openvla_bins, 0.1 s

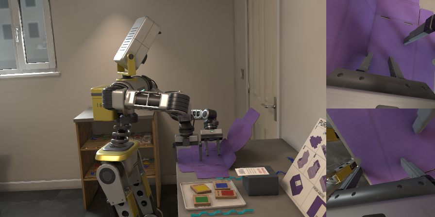R 124 247 1705, 9 98 17, 98 -7 -17, 110. L 252 226 1760, 3 92 -39, -100 6 5, 45. Base. Camera 565, -6 -98 -18

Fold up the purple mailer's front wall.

128 126 128 129 129 128 255 128 128 128 128 128 128 104 128 128 128
